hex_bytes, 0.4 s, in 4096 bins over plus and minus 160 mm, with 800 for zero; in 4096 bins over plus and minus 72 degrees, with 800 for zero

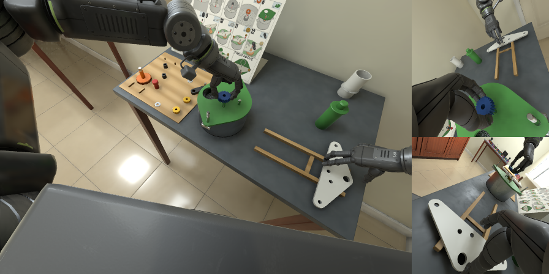R 381 438 145, 0 100 0, -84 0 54, 81, tips 12 -11 103, 20 90 104, 6 89 105, -8 34 55, -18 33 50. L 52 342 332, 0 100 0, -100 0 -6, 29, tips 12 -18 104, 20 -59 105, 5 -60 105, -9 -36 47, -18 -35 43. Base. Head 10 60. Camera 488, 0 87 50, 100 0 0

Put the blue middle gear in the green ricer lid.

8008008008008008000008008008008008008008008008008008008008008008007F37C586C81C7E6800D26800800800800800800800800800800800800800800800800800800800800
